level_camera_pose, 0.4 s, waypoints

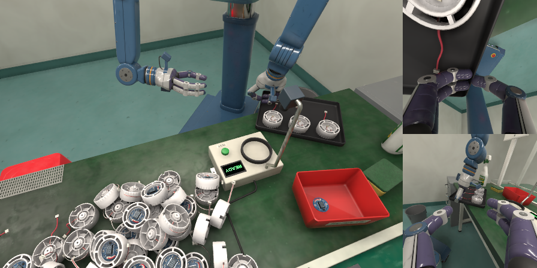R -14 405 574, 99 14 -8, -6 -18 -98, 63, tips 0 -41 145, 12 39 147, -12 40 147. L 208 518 614, -5 95 29, -99 -10 13, 0, tips 0 10 129, 12 -4 129, -12 -8 131. Camera 527, -3 75 66, 100 4 0
R497601394599514492494482402063t500500500i500500500m500500500 L552629404495595529401490513000t500500500i500500500m500500500

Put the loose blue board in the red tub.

R497601394599514492494482402064 L556630392488596526401491487000t500489493i500506497m500511494
